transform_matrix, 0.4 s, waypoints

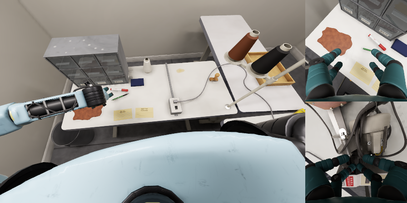R -84 -721 126, 6 0 -100, -75 66 -5, 24, tips 19 -20 109, 19 20 109, -19 9 131, -19 -7 131. L 438 211 188, 48 26 -84, 48 -88 0, 68, tips 18 42 131, 19 -42 131, -19 -42 131, -19 42 131. Base. Head -12 65. Camera 111 -14 715, 42 -9 -90, -21 -98 0
right matrix: -0.657 -0.752 0.062 -0.084 -0.753 0.658 -0.003 -0.721 -0.039 -0.049 -0.998 0.126; gripper: 0.024; thumb: 0.019 -0.020 0.109; index: 0.019 0.020 0.109; middle: -0.019 0.009 0.131; ring: -0.019 -0.007 0.131
left matrix: 0.736 0.480 0.478 0.438 0.404 -0.877 0.259 0.211 0.544 0.002 -0.839 0.188; gripper: 0.068; thumb: 0.018 0.042 0.131; index: 0.019 -0.042 0.131; middle: -0.019 -0.042 0.131; ring: -0.019 0.042 0.131
base: 0.000 0.000 0.000
head: -0.208 1.127

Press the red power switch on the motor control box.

right matrix: -0.656 -0.752 0.063 -0.082 -0.753 0.658 -0.001 -0.719 -0.041 -0.048 -0.998 0.126; middle: -0.019 0.008 0.131; ring: -0.019 -0.006 0.131
left matrix: 0.736 0.480 0.478 0.438 0.405 -0.877 0.257 0.211 0.543 0.004 -0.840 0.188; ring: -0.019 0.043 0.131
